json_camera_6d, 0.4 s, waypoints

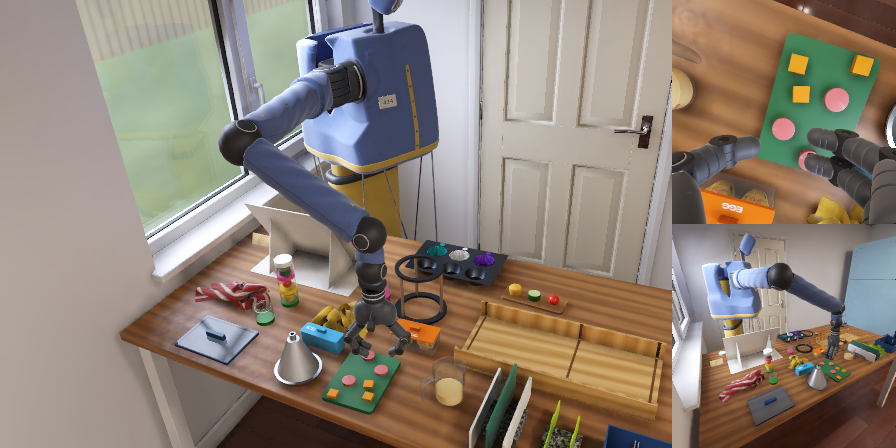R 116 347 1553, 11 89 44, -96 -2 28, 47, tips 0 -36 161, 15 33 161, -15 33 160. Base. Camera 1132, -10 -87 -47
{"arm": {"position": [0.116, 0.347, 1.553], "rotation": [-0.257, 0.453, -0.854, -0.960, -0.020, 0.278], "gripper": 0.047, "thumb": [0.000, -0.036, 0.161], "index": [0.015, 0.033, 0.161], "middle": [-0.015, 0.033, 0.160]}, "base": [0.000, 0.000, 0.000]}

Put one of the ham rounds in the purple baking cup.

{"arm": {"position": [0.122, 0.377, 1.570], "rotation": [-0.253, 0.483, -0.838, -0.962, -0.033, 0.271], "gripper": 0.044, "thumb": [0.000, -0.035, 0.158], "index": [0.015, 0.033, 0.160], "middle": [-0.015, 0.033, 0.160]}, "base": [0.000, 0.000, 0.000]}
